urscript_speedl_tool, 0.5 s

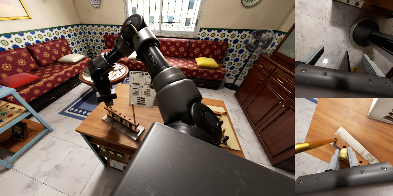R -253 488 520, -10 97 24, 93 0 37, 22. L -329 363 -8, 0 100 0, 96 0 -27, 110. Base. Head -62 40. Camera 1442, 0 64 77, 100 0 0

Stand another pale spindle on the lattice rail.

speedl(in_tool([-0.006, 0.001, 0.046, 0.01, -0.01, 0.00]), a=5) # right
rq_move(255) # right
speedl(in_tool([0.000, 0.000, 0.000, 0.00, 0.00, 0.00]), a=5) # left
rq_move(0) # left
set_base([0.000, 0.000, 0.000])
set_head([0.00, 0.00])
